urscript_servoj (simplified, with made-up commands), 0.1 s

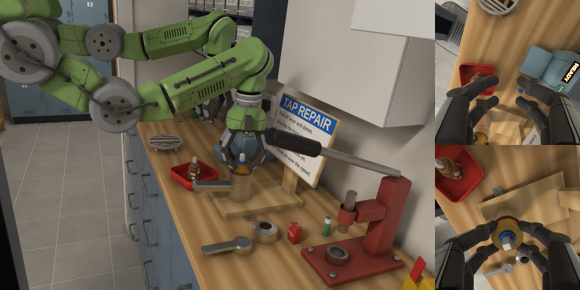R joints -11 26 16 71 118 150 138, 583 -98 119, 0 0 -100, 99 -15 0, 27, tips 20 -21 145, 18 23 145, -18 20 144, -18 -20 145. L joints -10 -4 81 30 128 136 -9, 541 121 166, 0 0 -100, 84 54 0, 27, tips 18 21 147, 18 -21 147, -18 -22 147, -18 22 147. Torso joints 847. Base. Camera 379 -820 477, 17 91 -39, 98 -16 6
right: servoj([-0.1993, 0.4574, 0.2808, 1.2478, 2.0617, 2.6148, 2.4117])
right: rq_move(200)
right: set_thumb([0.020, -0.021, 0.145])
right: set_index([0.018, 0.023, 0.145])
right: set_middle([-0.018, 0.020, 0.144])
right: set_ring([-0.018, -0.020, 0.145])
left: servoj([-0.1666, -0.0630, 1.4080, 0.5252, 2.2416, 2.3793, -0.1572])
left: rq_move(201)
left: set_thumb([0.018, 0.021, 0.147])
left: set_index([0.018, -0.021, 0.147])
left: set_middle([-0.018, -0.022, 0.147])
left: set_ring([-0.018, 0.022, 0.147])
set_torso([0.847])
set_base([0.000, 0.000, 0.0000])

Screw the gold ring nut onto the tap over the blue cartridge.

right: servoj([-0.1982, 0.4537, 0.2858, 1.2496, 2.0587, 2.6205, 2.4064])
right: rq_move(230)
right: set_thumb([0.018, 0.009, 0.130])
right: set_index([0.020, -0.021, 0.119])
right: set_middle([-0.016, -0.020, 0.121])
right: set_ring([-0.016, 0.021, 0.120])
left: servoj([-0.1665, -0.0659, 1.4102, 0.5267, 2.2413, 2.3797, -0.1576])
left: rq_move(200)
left: set_thumb([0.018, 0.022, 0.146])
left: set_middle([-0.018, -0.021, 0.146])
left: set_ring([-0.018, 0.021, 0.146])
